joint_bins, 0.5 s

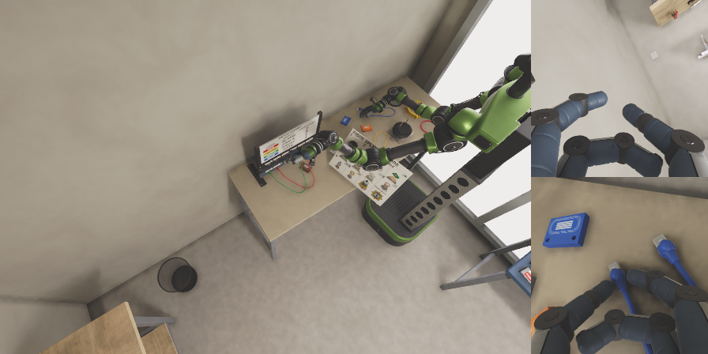R joints -9 20 69 69 -81 51, 638 38 862, 42 54 -73, 50 -81 -31, 0, tips 0 -14 147, 12 16 146, -12 -22 98. L joints 52 48 87 -61 -55 -87, 481 900 1362, 41 87 -27, -70 49 52, 0, tips 0 12 145, 12 -21 147, -12 22 97. Torso joints 648. Base. Camera -38 1344 2552, 38 -24 -89, -60 -80 -5

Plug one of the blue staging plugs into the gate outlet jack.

128 128 128 128 128 128 0 128 129 129 128 123 127 128 128 128 128 128 128 128 128 128 0 128 128 128 128 128 128 128 128 128 128 128 128 128
